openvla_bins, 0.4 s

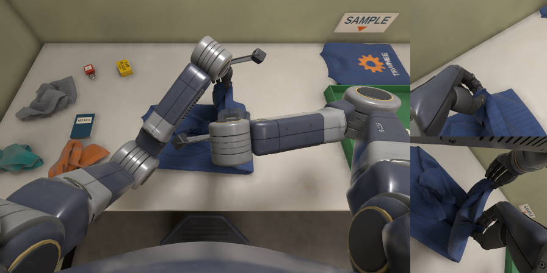R 71 2 562, 21 45 87, 1 -89 46, 2, tips 16 42 123, 21 60 126, 4 58 125, -12 52 122, -28 54 109. L 71 -170 652, 21 46 86, 0 88 -47, 5, tips 17 -41 122, 20 -61 125, 5 -59 125, -13 -56 122, -28 -57 109. Base. Head 0 62. Camera 681, 0 -47 -88

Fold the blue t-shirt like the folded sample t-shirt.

127 128 128 128 128 128 0 128 128 128 128 128 128 128 128 128 128 128 128 128 128 128 127 128 128 128 128 128 0 128 128 128 128 128 128 128 128 128 128 128 128 128 128 128 131 212 128 128 128
